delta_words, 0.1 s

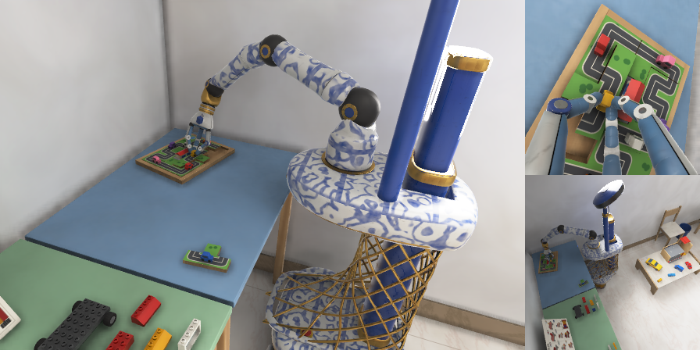R -223 651 1247, -28 86 -42, -84 -1 55, 7, tips 0 -24 146, 5 1 147, -5 1 147. Base. Camera 1436, 4 51 86, 100 -7 0

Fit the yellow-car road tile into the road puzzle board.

R down 5 open 11t500518492i475487481m524488482 B500500500
